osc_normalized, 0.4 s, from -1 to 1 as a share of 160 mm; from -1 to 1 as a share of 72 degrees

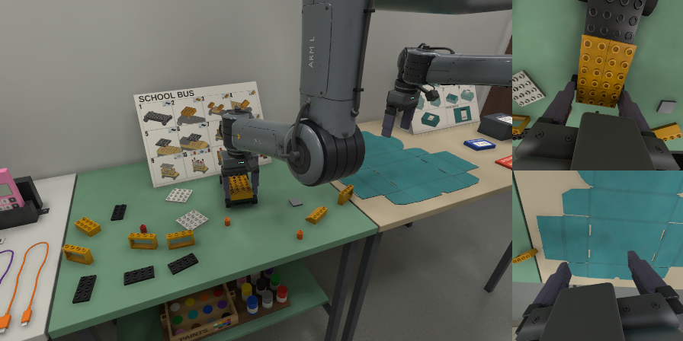R 170 -290 949, 0 0 -100, 0 -100 0, 94. L 323 206 831, 0 0 -100, -40 -92 0, 71. Base. Camera -282 600 1332, 69 -51 -51, -60 -80 0

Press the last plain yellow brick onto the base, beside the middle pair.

[0.000, 0.000, 0.000, 0.000, 0.000, 0.000, -1.00, 0.044, 0.102, 0.203, 0.000, -0.001, 0.088, -0.52, 0.000, 0.000, 0.000]
